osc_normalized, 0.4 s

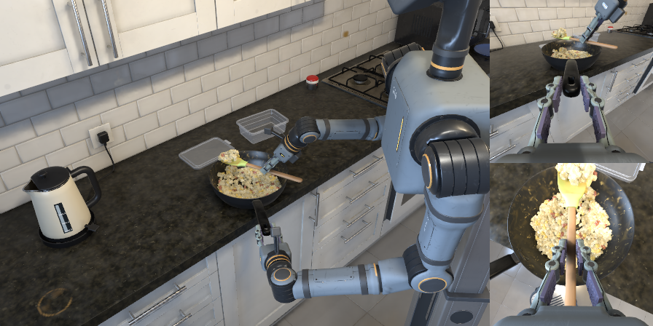R 435 -332 120, 56 -22 -80, -37 -93 0, 15. L 422 -40 112, 24 -96 -16, -97 -24 0, 30. Camera 367 845 999, 10 -80 -59, -100 -9 -4

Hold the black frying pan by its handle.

[-0.009, -0.041, 0.022, 0.003, 0.004, -0.042, 1.00, 0.000, 0.000, 0.000, 0.000, 0.000, 0.000, 1.00]
